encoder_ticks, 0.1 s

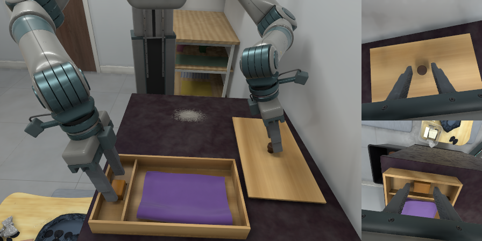R joints 71 20 -75 44 -98 75 -55, 801 -202 48, 5 20 -98, -97 24 0, 62. L joints 61 20 -65 69 38 -103 114, 741 252 58, 11 39 -91, 96 -27 0, 51. Torso joints 789. Base. Camera 1153 -139 497, -77 19 -61, 21 98 4
2857,2273,1190,2549,929,2907,1420,62,2747,2274,1307,2833,2479,878,3341,51,789,0,0,2048

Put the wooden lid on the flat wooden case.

2886,2321,1188,2652,932,2954,1481,62,2731,2268,1304,2815,2466,904,3340,51,789,0,0,2048
